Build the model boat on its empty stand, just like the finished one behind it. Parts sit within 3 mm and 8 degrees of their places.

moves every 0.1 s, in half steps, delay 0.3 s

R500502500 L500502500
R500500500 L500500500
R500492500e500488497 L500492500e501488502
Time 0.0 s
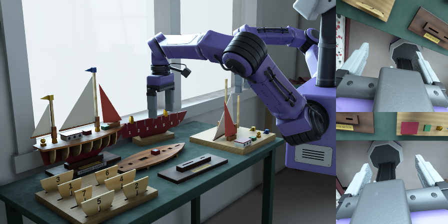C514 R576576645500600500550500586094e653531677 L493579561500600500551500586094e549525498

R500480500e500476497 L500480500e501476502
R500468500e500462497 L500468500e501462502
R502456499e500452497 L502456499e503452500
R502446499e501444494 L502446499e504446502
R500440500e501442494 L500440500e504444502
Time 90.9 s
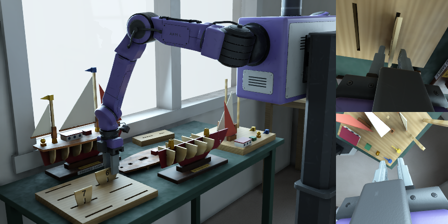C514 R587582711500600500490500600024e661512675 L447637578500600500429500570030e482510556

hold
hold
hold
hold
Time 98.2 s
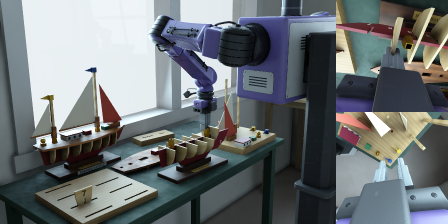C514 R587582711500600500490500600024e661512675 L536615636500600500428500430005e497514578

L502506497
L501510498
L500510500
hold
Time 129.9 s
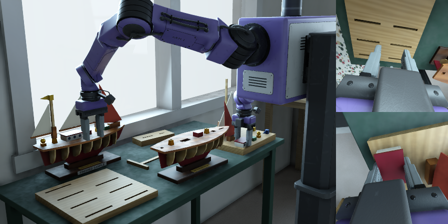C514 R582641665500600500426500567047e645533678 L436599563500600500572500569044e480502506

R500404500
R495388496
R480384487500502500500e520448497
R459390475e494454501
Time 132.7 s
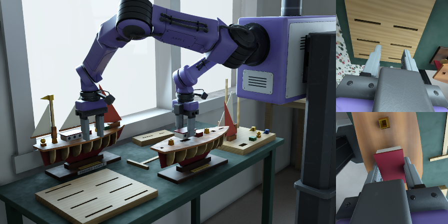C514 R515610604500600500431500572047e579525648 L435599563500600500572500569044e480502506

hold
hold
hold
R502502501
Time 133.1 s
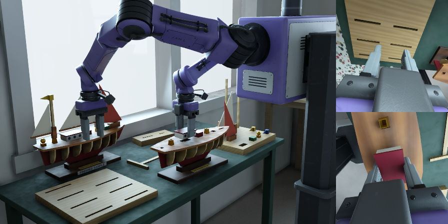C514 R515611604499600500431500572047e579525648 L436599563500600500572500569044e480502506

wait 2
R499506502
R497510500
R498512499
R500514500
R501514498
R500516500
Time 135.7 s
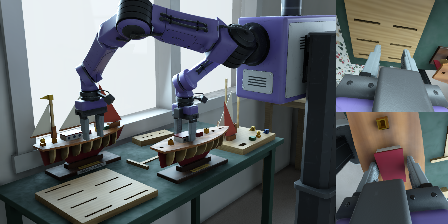C514 R515614604500600500431500572062e579526647 L436599563500600500572500569044e480502506

R556478532
R583482547500498500500e560462567
R604484558e579462579
R615486563e592464581 L502502501
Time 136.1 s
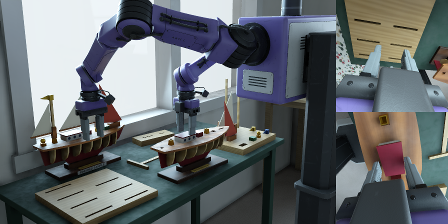C514 R516608605499600500431500572050e581522649 L435599563500600500572500569044e480502506

R618488566500498497500e598464573
R617490567500496497500e605464566
R615496570e612476561
R612502574e617484554
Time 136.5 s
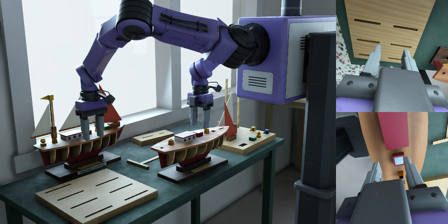C514 R531604614499600500430499572050e592517661 L436599563500600500572500569044e480502506

R607510580501498498500e626492549
R607520584501496498500e630500540
R600530590e632512531
R593534592
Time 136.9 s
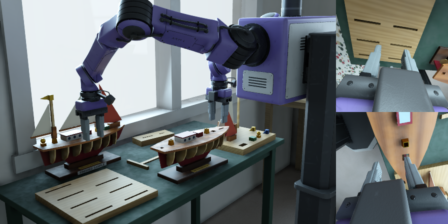C514 R548603624499600500429500570050e611513672 L436599563500600500572500569044e480502506

R587544595500498497500
R581550595
R574556598501496498500e602526496
R570560600e596532492
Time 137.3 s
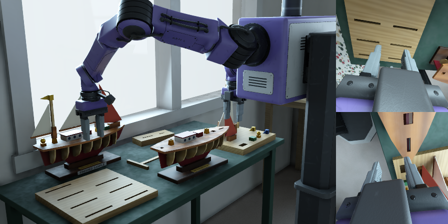C514 R567606640499600500428499569050e632515678 L436599563500600500572500569044e480502506

R566562602
R566562602500498500500
R565564601500498500500
R561562595
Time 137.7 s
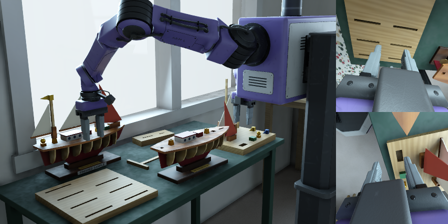C514 R580615656500600500427500568050e650519678 L436599563500600500572500569044e480502506

R550554580
R539542561
R523526537
hold
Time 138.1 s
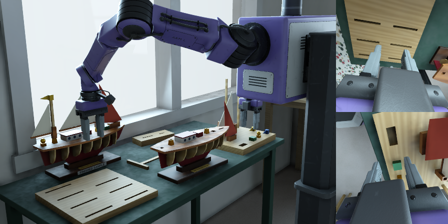C514 R591625673500600499426500567050e660523676 L436599563500600500572500569044e479502506

hold
hold
hold
hold
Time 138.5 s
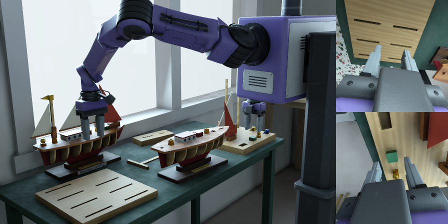C514 R596630681500600500426500567050e662525675 L436599563500600500572500569044e479502506

hold
R498502499
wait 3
R500514500
R500528500e494514501
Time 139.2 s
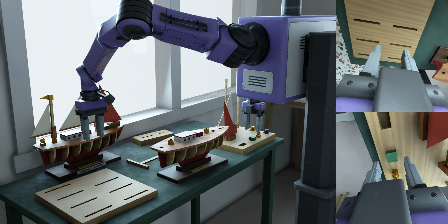C514 R596630681500600500426500567050e662525675 L436599563500600500572500569044e479502506

R501546498
R500556500
R500552500
R500542500
R500526500
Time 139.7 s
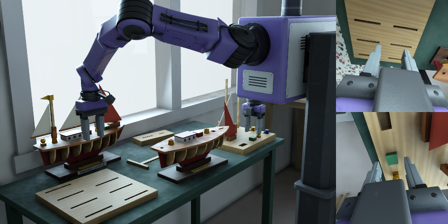C514 R596634681500600500426500567050e660526676 L436599563500600500572500569044e480502506

hold
hold
R500502500500500500460
R500502500500500500460
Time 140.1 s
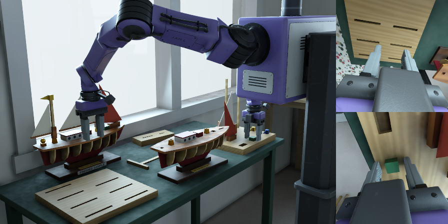C514 R596641681500600500426500567050e656529677 L436599563500600500572500569044e480502506

R500502500500500500460
R500502500500500500490
R500502500500500500490
R500502500500500500490
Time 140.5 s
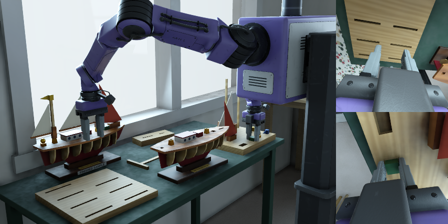C514 R596642681500600500426500567025e656530677 L436599563500600500572500569044e480502506

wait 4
R500486500
R500468500
R497444498
R493428492500502500500
R484408485e537466490
R474392478500504500500e531466488
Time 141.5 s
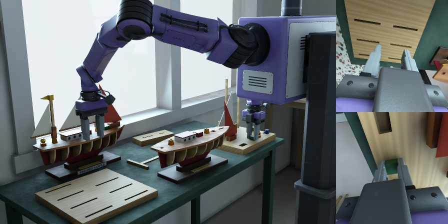C514 R596639681500600500426500567025e657528676 L436599563500600500572500569044e480502506

R462386467
R451390459498504499500
R436410442
R422432427498504499500
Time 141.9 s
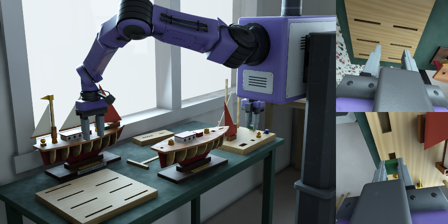C514 R593625679499600500427499568025e663523675 L436599563500600500572500569044e479502506

R411460416e411470519
R406480412500504500500e391478516
R405500407e382486512
R403510406499504502500e375490504
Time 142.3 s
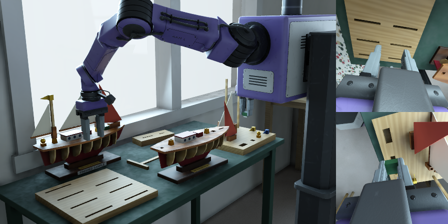C514 R586609672500600500428500569025e659517676 L436599563500600500572500569044e479502506

R403518406499504502500e368498494
R402520407e374504486
R404522408e374508476
R409522412499502502500e386510470
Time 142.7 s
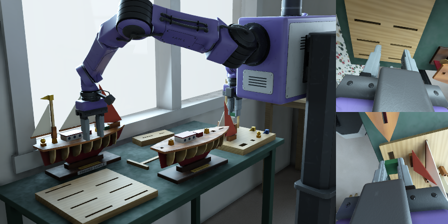C514 R570606658500600500429500571025e639514678 L436599563500600500572500569044e480502506

R425520427e406512470
R443518445e432512474
R467512468e462508484
hold
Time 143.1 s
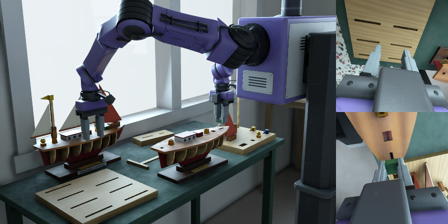C514 R552609640500600500430500572025e617515675 L436599563500600500572500569044e480502506

hold
hold
hold
hold
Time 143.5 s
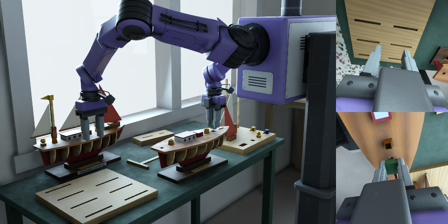C514 R544611633500600500431500572025e607517672 L436599563500600500572500569044e480502506

R500506500
R500510503
R500512503 L500502500
R502514501
R500514500
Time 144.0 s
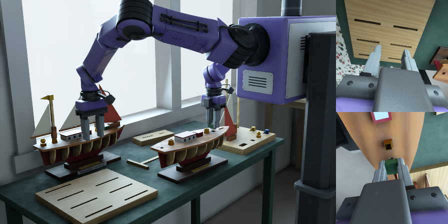C514 R544611633500600500431500572025e608518672 L436599563500600500572500569044e480502506

R500516500
R500516500
R500516500
hold
